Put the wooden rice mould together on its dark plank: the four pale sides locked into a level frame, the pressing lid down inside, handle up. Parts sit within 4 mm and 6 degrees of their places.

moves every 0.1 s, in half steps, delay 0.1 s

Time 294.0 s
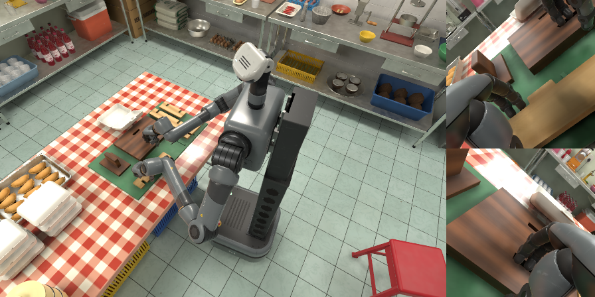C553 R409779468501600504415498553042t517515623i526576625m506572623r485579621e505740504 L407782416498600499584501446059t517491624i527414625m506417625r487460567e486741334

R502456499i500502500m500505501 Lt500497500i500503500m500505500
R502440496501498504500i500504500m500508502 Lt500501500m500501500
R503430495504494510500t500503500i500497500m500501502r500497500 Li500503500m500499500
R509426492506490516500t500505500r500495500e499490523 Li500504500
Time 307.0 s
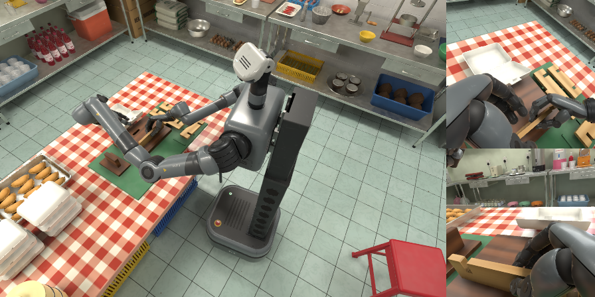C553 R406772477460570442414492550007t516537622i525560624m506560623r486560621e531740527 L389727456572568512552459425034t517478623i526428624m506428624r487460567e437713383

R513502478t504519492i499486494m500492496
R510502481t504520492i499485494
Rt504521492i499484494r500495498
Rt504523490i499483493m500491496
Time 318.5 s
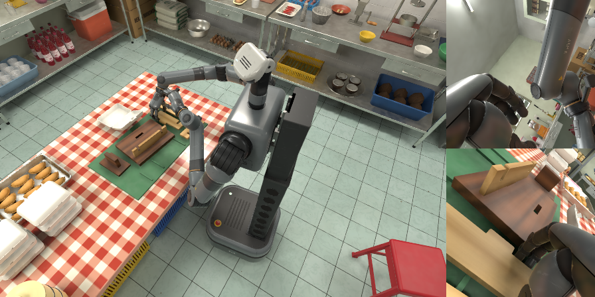C553 R410783525498600500446499416053t517509624i527580625m506579625r487540567e505712535 L433728495429553547509573432033t517478623i526428625m506428625r485428621e479754375

Rt501514499i500495499m500493498r500500498 L504508505501500504500
Rt502528496i499489498m500487497r500500497 L498502501
R500498500t503537492i499484497m500484495r500500497
R500484500r500500497e501486507
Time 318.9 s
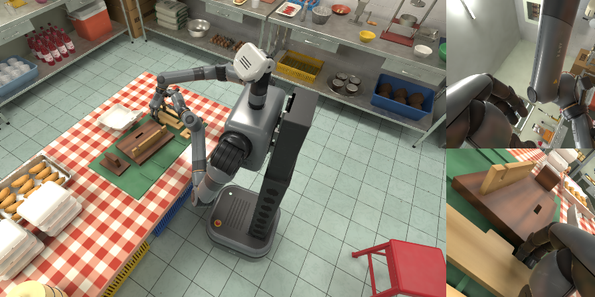C553 R410783525499600500446500416050t516511623i526578624m506578624r487540564e505712535 L434730497428550548506574433033t517478623i526428625m506428625r485428621e483755376

R499468498t503536492i499483497m500482495r500500497
R496450495496506498500r500500497
R493440492492512494500r500500497 L502500499
R487436488488518489500
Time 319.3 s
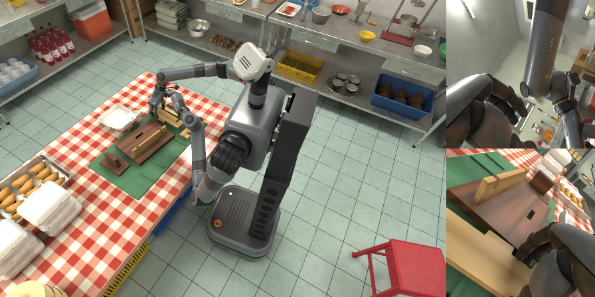C553 R410775524500600498444498417050t516511624i526578625m506577624r487540561e506708537 L434730497428550548506574433033t517478623i526428625m506428625r485428621e483755375

R483438483485524486500r500501497
R481440482484528485500
R480440480481530485500
R480440480481530485500r500501499
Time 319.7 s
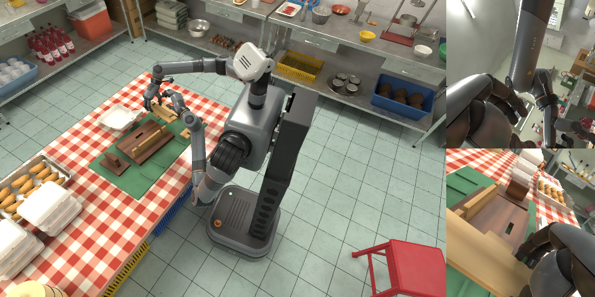C553 R405761519509598485427496431050t516511624i526578625m506577624r487541558e504703538 L434730497428550548506574433033t517478623i526428625m506428625r485428621e483755375

R480442480481530485500e491472502
R481442479482530486500e494474505
R481442479482530486500
R481442482481530485500
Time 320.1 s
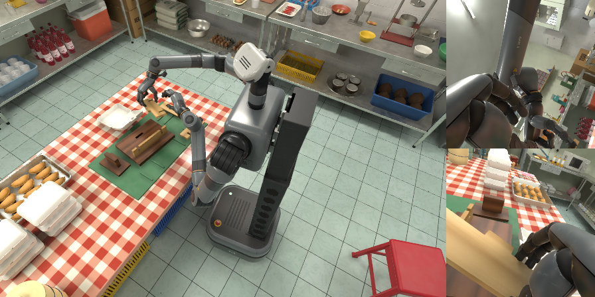C553 R402750515513595471415496448050t516511624i526578625m506577624r487542557e503699539 L434730497428550548506574433033t517478623i526428625m506428625r485428621e483755375

R483446483481530485500
R481458482484530485500 L499500498
R481476482484530485500 L493500498
R481496479481530485500 L473502497
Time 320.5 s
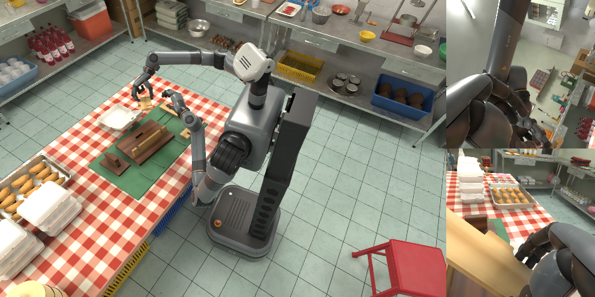C553 R397739510516587454404502471050t516511624i526578625m506577624r487542557e502695538 L433730497428550548506574433033t517478623i526428625m506428625r485428621e483755375

R483512480482528486500 L449504494
R484518485485524489500t505536492r500501499 L423506491e464484492
R488516489489518491500 L409508487e458482492
R493508492493510495500 L416508489e463484495
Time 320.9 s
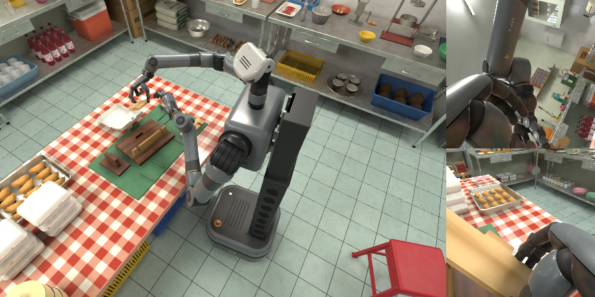C553 R394742507514580442401508488050t516511624i526578625m506577624r486543556e501697537 L418731495428550548506574433033t517478623i526428625m506428625r485428621e476752374

L434506492
L463502495
R503498500500500500500
hold
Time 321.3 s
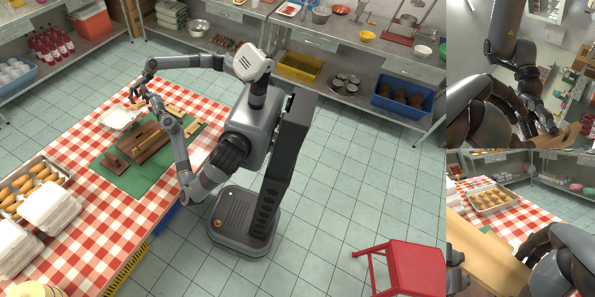C553 R394742506513579441401509489050t517511624i526578625m506577624r486543556e501698537 L409732494428550548506574433033t517478623i526428625m506428625r485428621e472750374

R501500502
L500500500502500499500
R500500500 L492504499504502499500
L482510497506502500500t500498501i500502500m500503500r500503500
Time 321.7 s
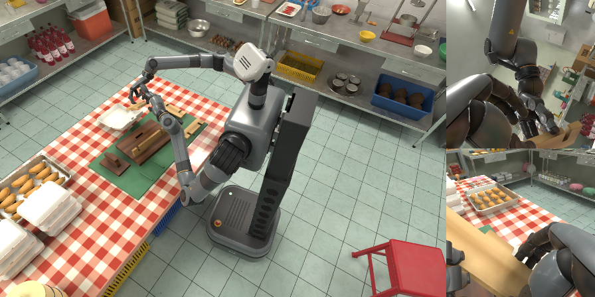C553 R394742506513579441401509489050t517511624i526578625m506577624r486543556e501698537 L409732494428550549507574434033t517478623i526428625m506428625r485428621e472751374

L472514498505502503500t500498500i500501500m500501499r500504500
L464514502t501489498i500506499m500504499r501506500
L464512505503500500500t500496500i500504500m500505500
L471508504t500493500i499508500m500510500r501508500
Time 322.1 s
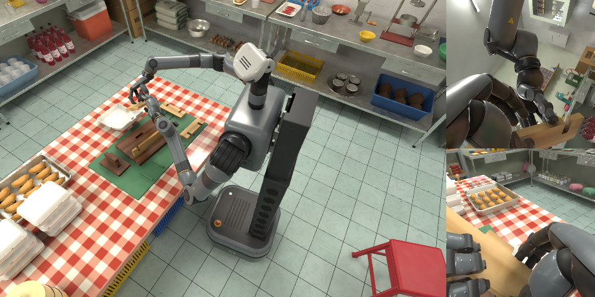C553 R394742506513579441401509489050t517511624i526578625m506577624r486543556e501698537 L402735494428547551505576436024t517472623i525432624m506431624r486433621e475752377

L483506502t500494501i499508501r500503500
L493500501t501490498i500506499m500502499r500504500
L497498500t500501500i500501500m500501500r500503500
Lt500498499i500504499r501507500
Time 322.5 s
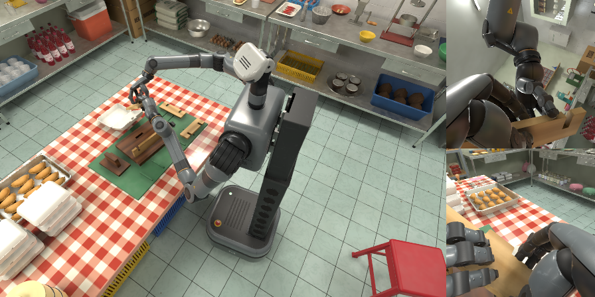C553 R394742506513579441401509489050t517511624i526578625m506577624r486543556e501698537 L399736495428547551505577436011t517466623i525439624m506439624r486439621e476752380

L500500500t501486496i499511497m500505499
Lt503473489i499517494m500508497
Lt504470486i499518492m500508496r500506498
Lt504471487i498519492
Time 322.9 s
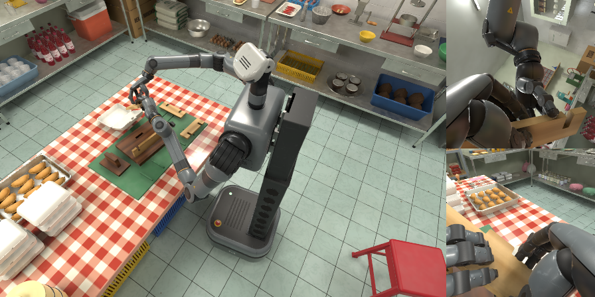C553 R394742506513579441401509489050t517511624i526578625m506577624r486543556e501698537 L399736495428547551505577436006t517464622i525441624m506442624r487443622e476752380

Lt504473488i499518493m500507497
Lt503474489
Lt503476490i499516494m500506498
Lt503478491i499515494m500505498
Rt502528495i499487498m500487497 Lt502481493i499513495m500504498r500504498
Rt501510499i500496499m500495499 Lt502483494i499512496m500503499
Rt500499500i500501500m500501500 Lt502484494i499511496
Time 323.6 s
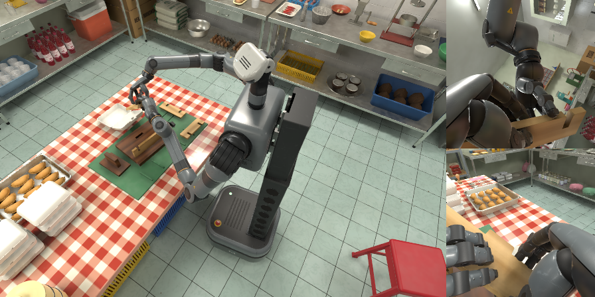C553 R394742506513579441401509489050t517511624i526578625m506577624r486543556e501698537 L399736495428547551505577436007t517465623i525441625m506442624r487444621e476752380

Rt500499500i500501500m500501500 Lr500503499
Rt500498500i500501500m500501500 Lt502485495
Rt500498500i500502500m500502500 Lt502484495
Rt501496500i501505500m500505500r500499502
Rt500494500i501509500m500510500r500499505
Rt500496500m500508500r500499505
Rr500499505
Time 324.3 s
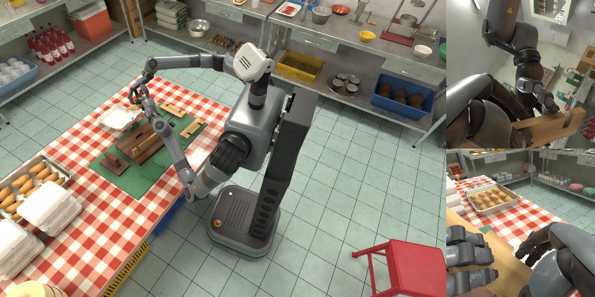C553 R394742506513579441401509489067t517504624i527587625m506587625r487542560e501698537 L399736495428547551505577436007t517465623i525441625m506442624r487445621e476752380

Rr500499505 Lt501485494i499510496m500502499
Rt500501500r500499504 Lt501485495
Rr500499503
Lt502483494i499511496m500503499
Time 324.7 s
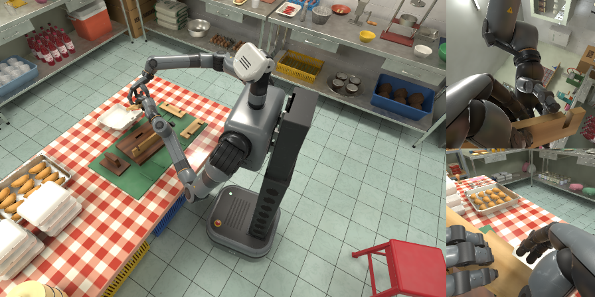C553 R394742506513579441401509489069t517503624i527589625m506589624r487541565e501698537 L399736495428547551505577436007t517465623i525441625m506442624r487444621e476752380

Lt502482494
R500498500 Li499512496
R500494503
R498484510
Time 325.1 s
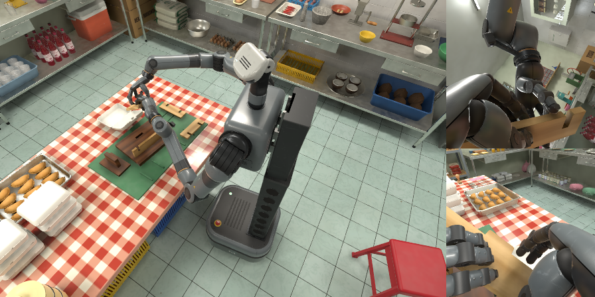C553 R394742507513579441401509489069t517504624i527589625m506589624r487540566e501697537 L399736495428547551505577436007t517465623i525441625m506442624r487444621e476752380

R497474521t500503500i500497500m500498500 L502498499500500497500t501484494i499511496
R498474531504496502500t500505500m500497500 L497498497499502490500
R503484537508488506500t500502500i500498500m500498500e493484498 L495496494501502483500t501485495m500502499
R510506539511480509500 L489496491500502473500i499510496
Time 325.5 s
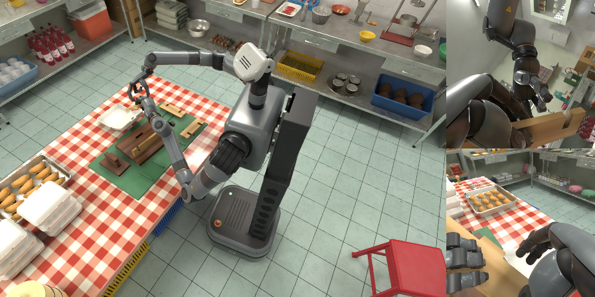C553 R394737513514581443401507486063t517507624i527587625m506587624r487540566e500695537 L398736494432552552510577436007t517465623i525441625m506442624r487444621e471750377

R517526538513476512500 L488496489499502466500
R522540537518472514500 L487496488501502462500
R523544538519470515500 L488496486501504462500
R524546540518470514500 L488496486501504462500
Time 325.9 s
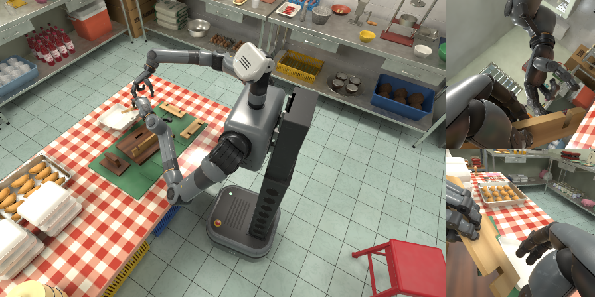C553 R397744520516588455405501469064t517507624i527587625m506587624r487540566e500696537 L396736492447566553527572437007t517465623i525441625m506442624r487444621e460742371

R524546540518470514500 L487496488501502462500
R525546537519468515500 L487496488500502460500e452442476
R525544537519468515500 L487496488500502460500e455438476
R526544538518470514500 L485496486501504462500
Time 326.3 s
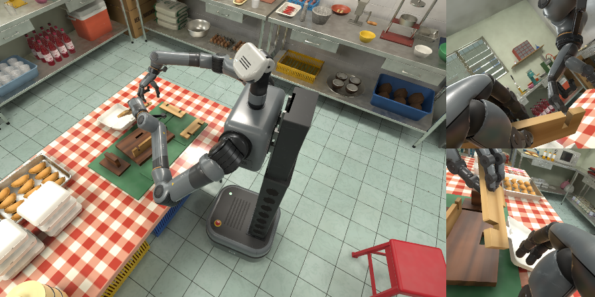C553 R403754529514595471415497448064t517507624i527587625m506587624r487540566e500700536 L394736490469578554545562436007t517465623i525441625m506442624r487444621e450731366

R527546537518470514500 L485496486501504462500
R526546538516470515500 L485496486501502462500
R525544537517470517500 L487498488501502462500
R525546537519470515500 L485506489501502462500
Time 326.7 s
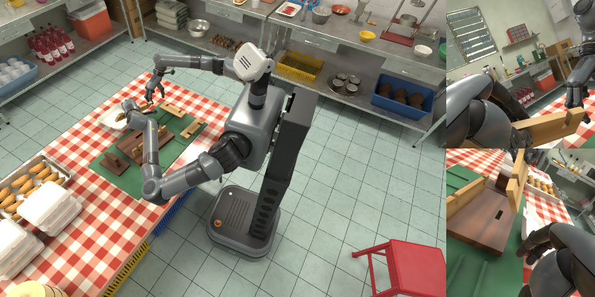C553 R408764538508599485429495430064t517507624i527587625m506587624r487540566e501703536 L392736487493583555560547435007t517465623i525441625m506442624r487444621e442719362

R526544536518470514500 L485520489500504460500
R522536531515476511500 L484546488500504460500
R516528524511482509500 L482568486501502462500
R508516512507490505500 L484588485501500462500
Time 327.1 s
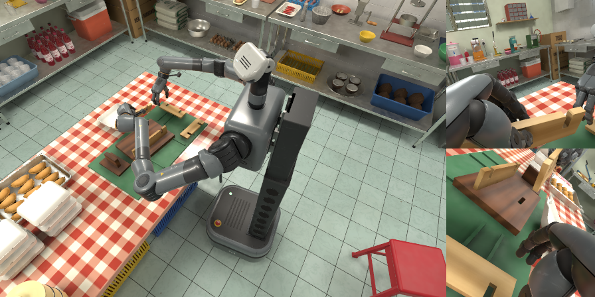C553 R413773545500600498444499417064t517507624i527587625m506587624r487540566e503706536 L389743485519581555569528434007t517465623i525441625m506442624r487444621e438708362

R503506503 L485594486501502462500
L488584489501502467500
L492562494501502477500
L496536495499500487500
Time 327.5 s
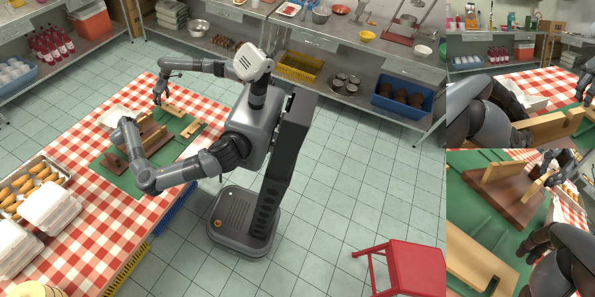C553 R413774547499600500447500415064t517507624i527587625m506587624r487540566e503706536 L386763482541573555573510433007t517465623i525441625m506442624r487444621e438713369

hold
hold
hold
hold
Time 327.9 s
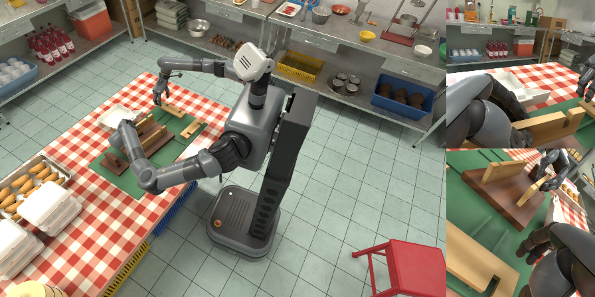C553 R413774546499600500447500415064t517507624i527587625m506587624r487540566e503706536 L386764482542572555574508433007t517465623i525441625m506442624r487444621e438714370

hold
L500504500502500499500
L502508499
L502510499t502484494
L500510500502500499500
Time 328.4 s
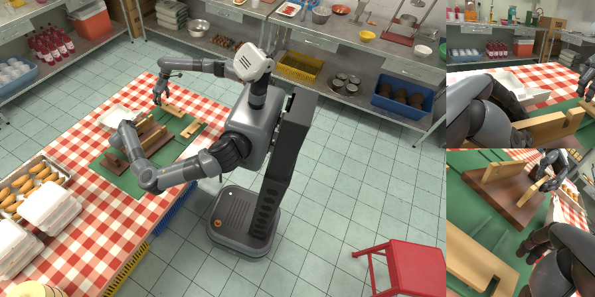C553 R413774547499600500447500415064t517507624i527587625m506587624r487540566e503706536 L386765482543571555574508433007t517465623i525441625m506442624r487444621e439715371

L500510500
L502508499
L499504498t502483494i499512496m500504498
L499504498
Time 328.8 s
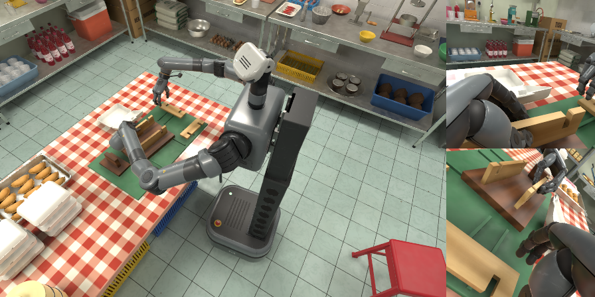C553 R413774547499600500447500415064t517507624i527587625m506587624r487540566e503706536 L386767482543571556574508433007t517465623i525441625m506442624r487444621e439716371

L500502500
hold
hold
L500502500
L500506500
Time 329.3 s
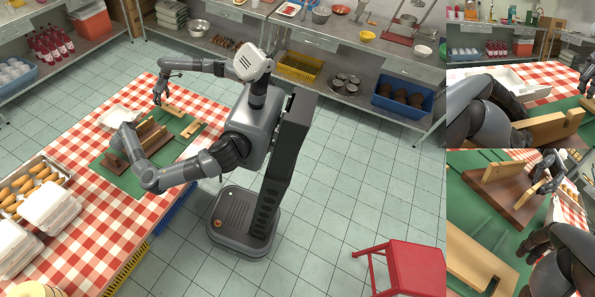C553 R413774547499600500447500415064t517507624i527587625m506587624r487540566e503706536 L386768482543571556574508433007t517465623i525441625m506442624r487444621e439717372

L502510499
L502510499
L500510500
L500508500
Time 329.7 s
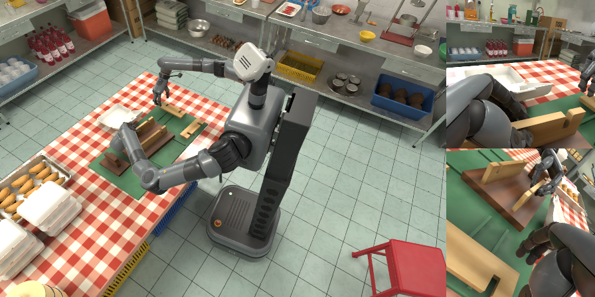C553 R413774547499600500447500415064t517507624i527587625m506587624r487540566e503706536 L386770482543571556574508433007t517465623i525441625m506442624r487444621e440718373

hold
hold
R502512499 Lt501492497i500506498m500501499r500501500
R502524496 L502502499500502500500t500499500i500500501m500501500r500501500
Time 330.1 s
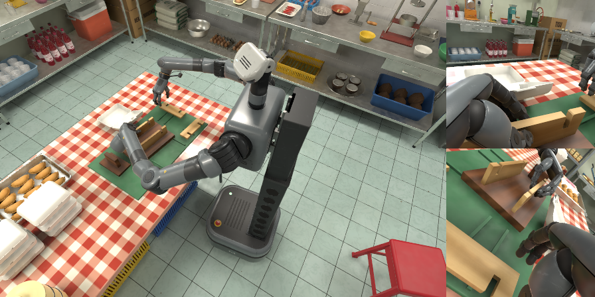C553 R413774546499600500447500415064t517507624i527587625m506587624r487540566e503706536 L386770482543571556574508433007t517465623i525441625m506442624r487444621e440718373

R502532496498498501500 Lt500501500i500499500m500499500r500499500
R500534497 L500500500t500501500i500499500m500498500r500498500
R502532499 Lt500502500i500498499m500498500r500497500
R500524500t500502500i500497500m500497500 Lt500502500i500497500m500497500r500497500
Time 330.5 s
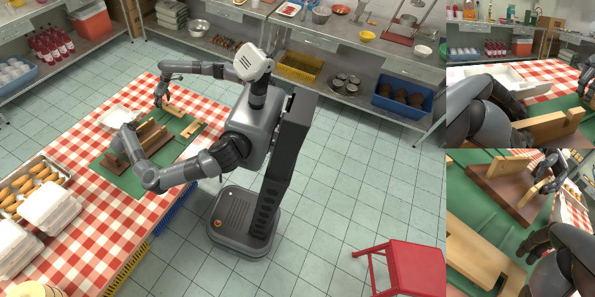C553 R414781546499600499448499415064t517507624i527587625m506587624r487540566e500709532 L386771482544571555573508432011t517467623i525439625m506440624r487442622e440718373

R500514500t500505500i499494500m500495500 L500494500t500507500i501492499m500493500r499492499
R500506500m500495500 L497486497m500493500r499492499
Rt500504500i499495500m500495500 L495470491i500496500r499492500
R500502500t500499500i500495500m500495500 L495454488501500502500t499503500
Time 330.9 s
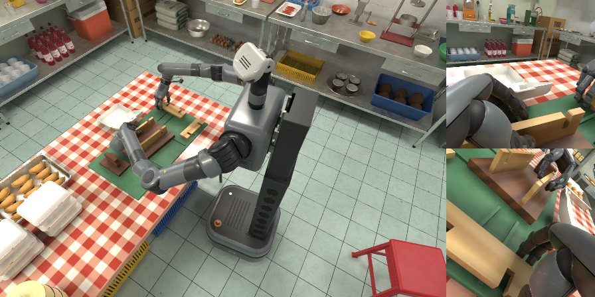C553 R414784546499600499448499415055t517511624i527582625m506582625r487540566e499710531 L386769481544571556573508432025t517473623i525432624m506433624r486434621e439717371

Rt500499500i500500501m500495500 L501446489502504506500t499505500i500497500m500495500r500495500e492476475
R500500500t500507500i500498500m500498500 L508448491505510512500m500496501e496480474
Rt501521498i499492499m500494499r500500498 L520456496509516516500r500497500e503496476
Rt502533494i499485498m500488497r500500497 L531468499513520521500e507508478
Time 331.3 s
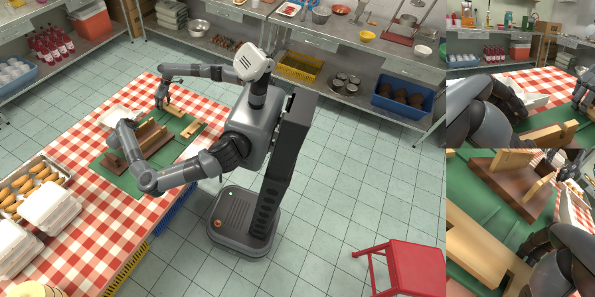C553 R414784546499600499448499415052t517511624i527580625m506579625r487540566e499709531 L387758479542572556569514429033t516478623i526429624m506429625r485429621e439713366

Rt503535492i499483497m500485495r500500497 L537474502514522525500e513518481
R500496500t504535491i498481496m500482495r500500497 L538474501514524525500e512520487
R500486500r500500497e508490512 L538474501514524525500e512518487
R500474497r500500497e516486521 L537474502515522526500
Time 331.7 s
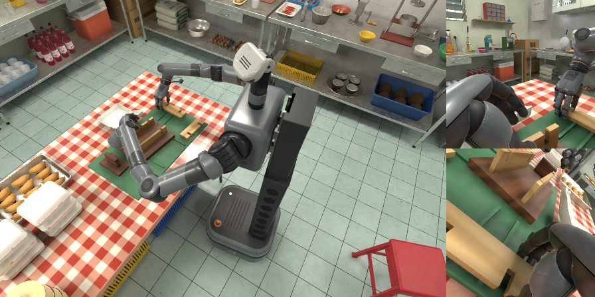C553 R414784546499600499448499415050t516513624i527580625m506579624r487540563e499710531 L393753479538573556555531422034t516478623i526428624m506428625r485428621e441716363

R503458492496502501500r500500497 L538476501515522526500
R507446481490502504500 L538474501514524525500
R509442465481504509500r500501498 L540474502514524525500
R513442451475506514500 L540474502514524525500
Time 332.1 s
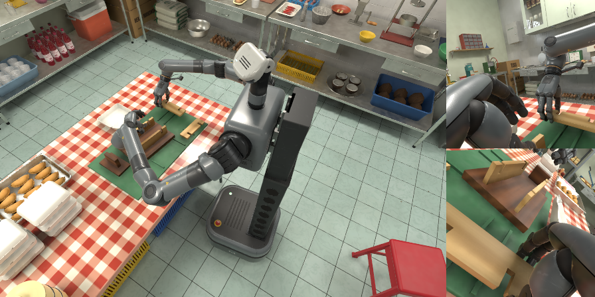C553 R414774543496600495447494416050t516513623i527579625m506579624r487540559e508707539 L402747480533574558530550419034t516478623i526428624m506428625r485428621e444721360

R518444442471508515500 L538476501514522525500
R518444436466508516500r500501499 L540476502514522525500
R517446434465508518500 L538476501514524525500
R515448436466508516500e554510516 L537474502514524525500
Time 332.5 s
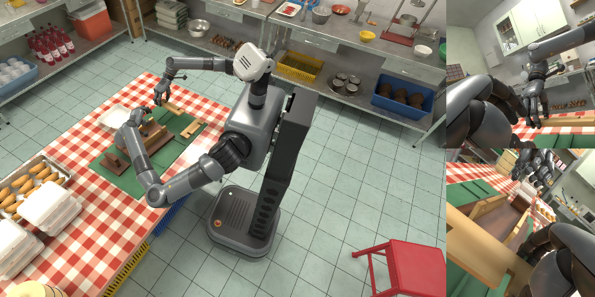C553 R417764531485596477444473422050t516513623i526579625m506579624r487541558e519709544 L410742480529574560509561421034t516478623i526428624m506428625r485428621e446724360

R515448436466508516500e550510512 L537476502514522525500
R515448436465508518500e548518506 L538476501514522525500
R517448434465508518500 L538476501515524526500
R515450439469508516500 L538476501515524526500
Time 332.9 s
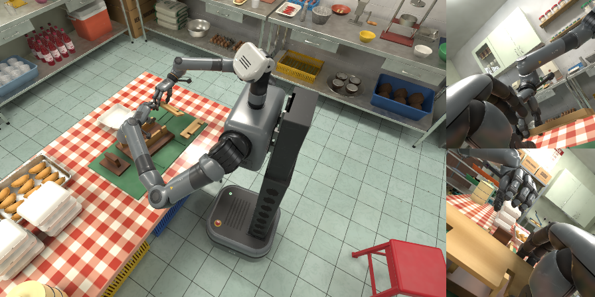C553 R419752516471585456445448435050t516513623i526579625m506579624r487542557e531712547 L417737480525573563484568428034t516478623i526428624m506428625r485428621e447726360

R513458448472506514500 L537476502514522525500e497500505
R510470460478504511500 L535476501513522523500
R506484476 L530480500510518520500
R502494493496500501500 L523484501509514516500
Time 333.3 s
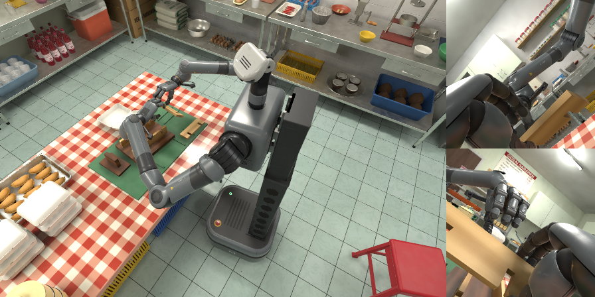C553 R421742504459571442449430450050t516513623i526579625m506579624r487542557e539717546 L426731481523570567456569442034t516478623i526428624m506428625r485428621e447727362

Rt505536491r500501499 L511492501505508509500
hold
hold
L505508509
